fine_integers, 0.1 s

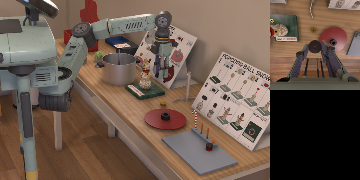R 721 129 184, 0 0 -100, 21 -98 0, 39. Base. Camera 25 -1491 914, 30 85 -42, 95 -32 4
72114,12907,18360,31190,3335,21,3924,0,0,0

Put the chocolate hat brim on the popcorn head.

72005,18235,19626,31078,4270,28,3017,-5,-1,1
